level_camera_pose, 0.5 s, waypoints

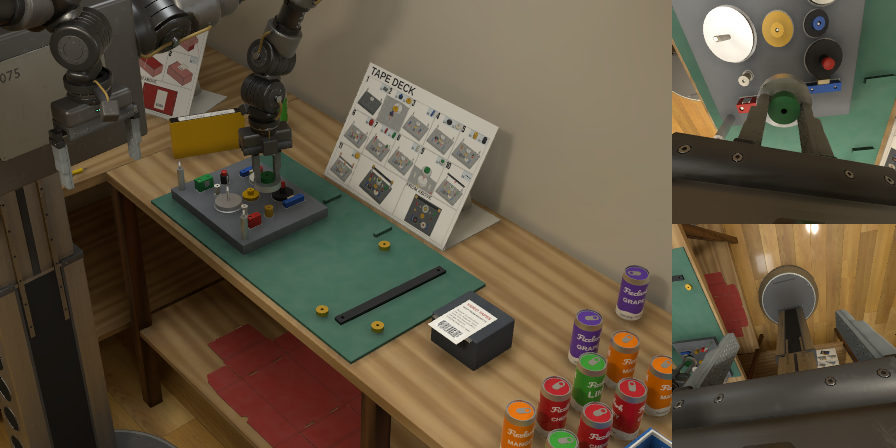R -360 801 1311, 0 100 0, -72 0 -70, 110. L -158 1202 1923, 0 100 0, 94 0 33, 33. Base. Camera 1335, 0 57 82, 100 0 0
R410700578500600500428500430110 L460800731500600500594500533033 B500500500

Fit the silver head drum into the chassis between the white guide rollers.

L437801735500600500594500533000
